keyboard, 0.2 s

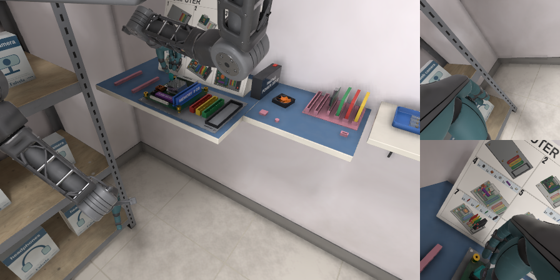R -149 404 898, 1 100 8, 55 -7 83, 13, tips 15 33 124, 24 61 125, 6 61 125, -10 40 66. L -306 732 498, 0 100 -1, 34 -1 -94, 96, tips 15 12 123, 21 -106 124, 4 -106 125, -13 -107 122. Camera 1364, 0 64 77, 100 0 0

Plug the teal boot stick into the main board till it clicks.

R> r2
